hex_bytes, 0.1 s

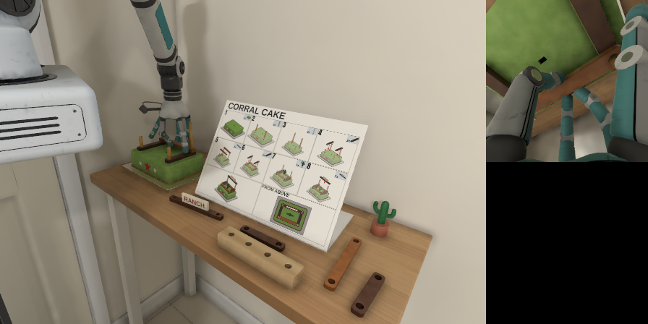R -230 339 974, 0 100 1, 64 0 77, 21, tips 0 -19 146, 100 -32 140, 11 15 146, -11 15 146, -89 -29 145. Base. Camera 1257, 1 39 92, 100 -3 0

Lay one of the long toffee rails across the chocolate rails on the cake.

800800800800800800E008007CC81A80080080080E8288027F181B803800800800800800800
